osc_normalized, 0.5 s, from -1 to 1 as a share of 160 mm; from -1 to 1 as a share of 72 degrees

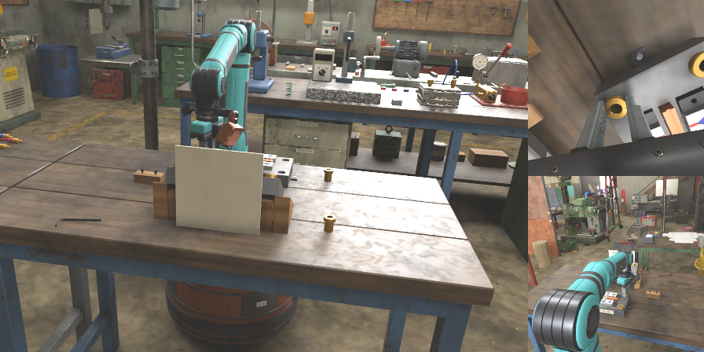R 496 105 58, 0 0 -100, -100 6 0, 26. Base. Camera 1677 691 524, -88 -30 -36, -34 94 5

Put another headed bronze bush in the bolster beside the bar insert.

[-0.003, 0.000, -0.018, 0.000, 0.001, -0.007, 0.34, 0.000, 0.000, 0.000]
